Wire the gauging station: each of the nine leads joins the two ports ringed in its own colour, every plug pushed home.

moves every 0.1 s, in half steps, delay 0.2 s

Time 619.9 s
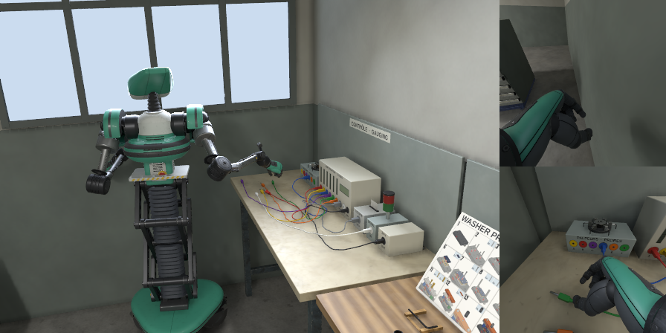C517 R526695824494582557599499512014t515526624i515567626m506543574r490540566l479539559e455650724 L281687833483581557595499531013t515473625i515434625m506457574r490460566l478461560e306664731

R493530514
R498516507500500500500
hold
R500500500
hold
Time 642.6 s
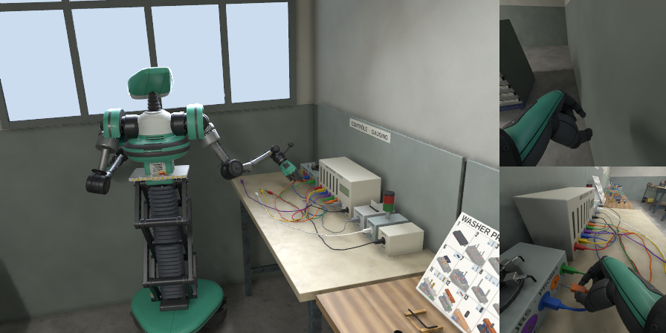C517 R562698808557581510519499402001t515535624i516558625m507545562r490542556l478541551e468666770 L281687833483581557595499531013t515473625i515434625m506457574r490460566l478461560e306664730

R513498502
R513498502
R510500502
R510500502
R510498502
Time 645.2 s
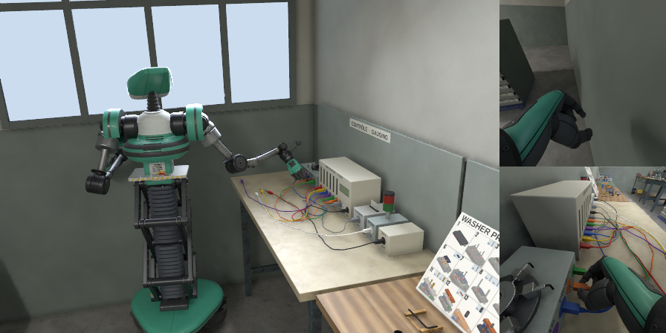C517 R570698811557582509509505401000t513542621i515563625m507545563r490543556l478541551e474662780 L281688833483581557595498531013t515473625i515434625m506457574r490460566l478461560e306664730

R511500504502500499500
R515500508506504500500t509534479r500500499
R519500510508510501500
hold
hold
hold
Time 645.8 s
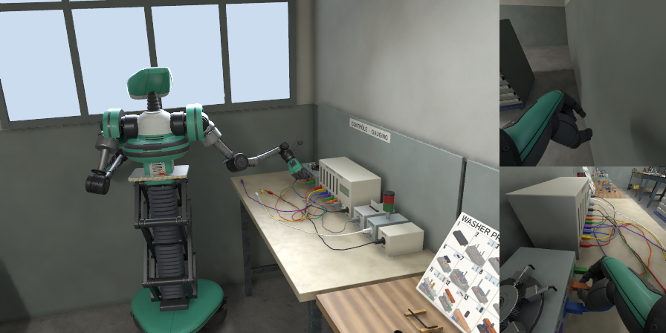C517 R572698811557582509504509400000t513542621i515564626m507545562r490543556l478541551e475661783 L281687833483581557595498531013t515473625i515434625m506457574r490460566l478461560e306664730

hold
R511500506502500499500t509533480i512449466
R516500510503502500500
hold
Rt509532481
hold
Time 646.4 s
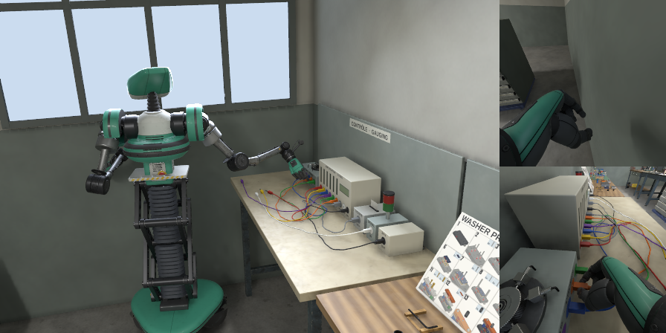C517 R572698812557582509503510401000t513543621i515565626m507545562r490543556l478541551e476660784 L281688833483581557595498531013t515473625i515434625m506457574r490460566l478461560e306664730

hold
R508500503t505516493i506469488
R507500499t500499500i500499500
R506502498i500501500
R505502496t501500500i500502500
R501502492t501499500i500502500e502500487
R496500490t501498500i500502500
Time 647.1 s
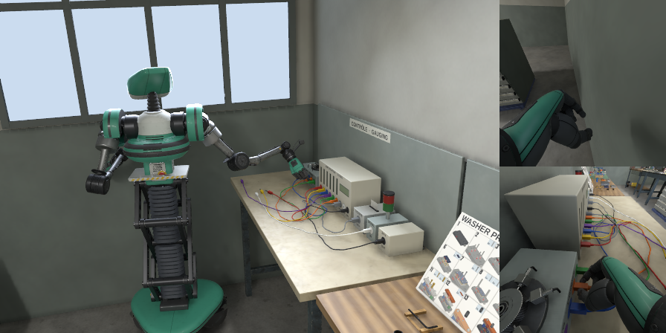C517 R573698812557582510503510401000t512541621i515567626m507545562r490543556l478541551e476660784 L281687833483581557595499531013t515473625i515434625m506457574r490460566l478461560e306664730

R489492491t501498499i500503500
R478484493t501499499i500501500
R464472492i500498500
R451464492t500501499
R438460493t500494501m500499505r500498503l500499503
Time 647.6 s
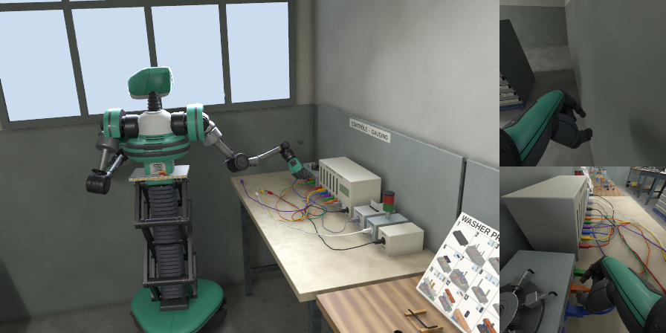C517 R570696810557582510503510401005t513537621i515570626m507545562r490543556l478541551e473662779 L281687833483581557595499531013t515473625i515434625m506457574r490460566l478461560e306664731

R431462494t501492502i500499499m499499506r500498506
R432466495t501492503r500498506l501497504
R441470499t501495502i500499500r500500503l501499505e478512477
R453476498t501497501m500498504r500500502
R465482499m500499504r500500502
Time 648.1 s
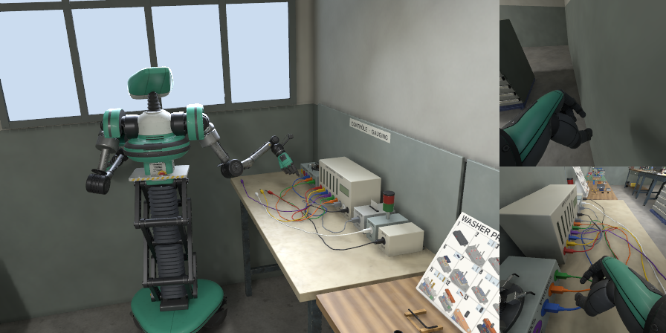C517 R554686808557581510503511401011t514529623i515567625m506544568r490540562l479539555e465668773 L281687833483581557595499531013t515473625i515434625m506457574r490460566l478461560e306664730

R480492499m500499504l500500502
Rr500500502
R498500501m500500502r500500502
Rm500501502
hold
